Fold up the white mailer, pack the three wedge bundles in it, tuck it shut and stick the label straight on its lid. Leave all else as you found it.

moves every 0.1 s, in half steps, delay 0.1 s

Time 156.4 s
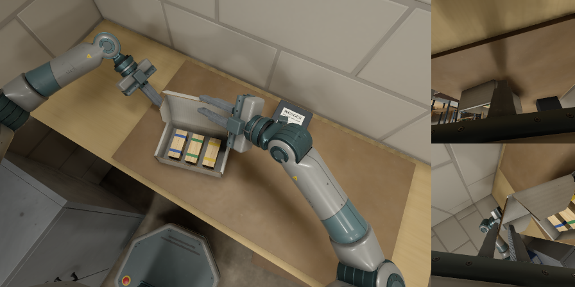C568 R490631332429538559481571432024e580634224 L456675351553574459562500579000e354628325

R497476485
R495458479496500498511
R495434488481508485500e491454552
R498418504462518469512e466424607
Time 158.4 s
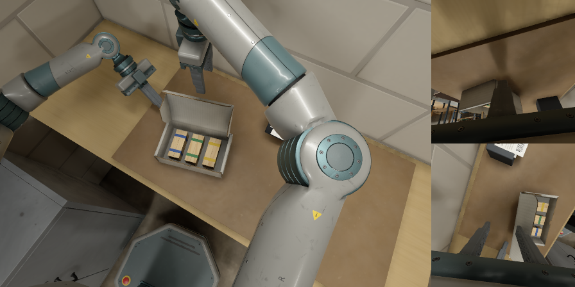C568 R493626347502600506472507404062e538577273 L456675351553574459562500579000e354628325

R471514469502498501500 L530502486
R464514447504498500500 L552504478
R468510429508498497500 L570506471
R472510413513500498500 L580506468500498500500
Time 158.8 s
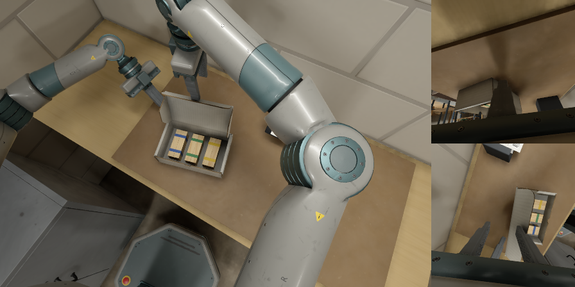C568 R489628342502600508473508404062e540578272 L461676349553574458562500579000e356628325

R472514404515500497500 L585508463
R473522402516500495500 L583508462
R474532405516500495500 L583508458
R475548410516500495500 L577506457
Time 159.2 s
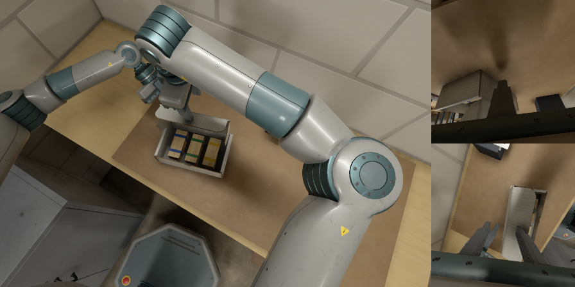C568 R484631326505598518474519405062e550579267 L476678343553574459561501579000e367631326

R477560415515500497500 L569506455
R481568429515500497500 L557504460
R484568444516500495500 L542502468
R490566463514500496500 L526500480
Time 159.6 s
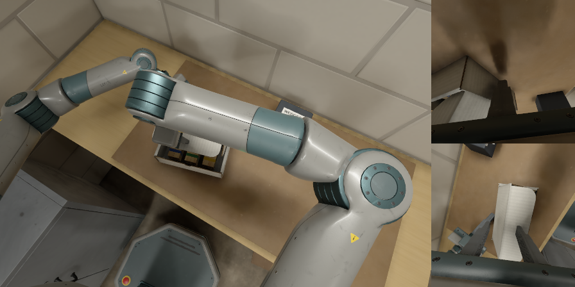C568 R481641314507596528474529408062e554584264 L486679337553574459561500579000e374632326

R495562479512500495500
R499558493508500497500
R502556501
R502554501
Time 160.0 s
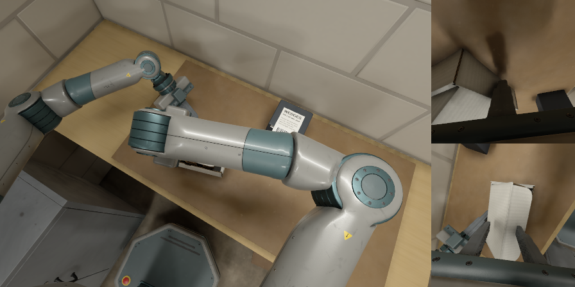C568 R480650311509594532474534409062e555589265 L487679336553574459561500579000e375632326

R501552498
R500550496
R498546495
R500542496
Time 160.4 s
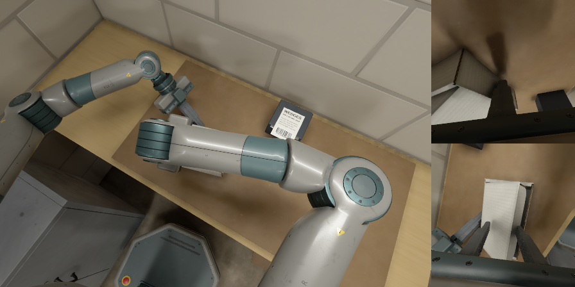C568 R480657311509594532475533409063e555594265 L487679336553574459561500579000e375632326

R499536497500500500500
R502528501486500504500
R502522501471500507509
R501520498468500510500
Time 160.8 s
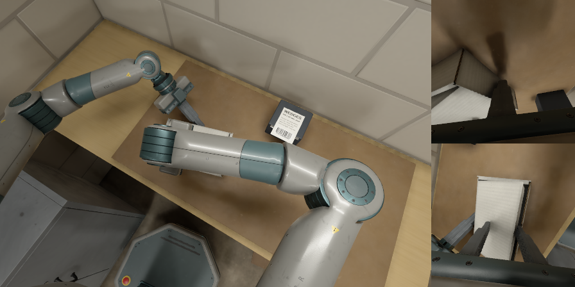C568 R479663310508596528474529408063e555598265 L487679336553574459561500579000e375632326

R498520490471500507517
R494522481478500507500
R492522473481500506504
R492524473484500505500e500514500
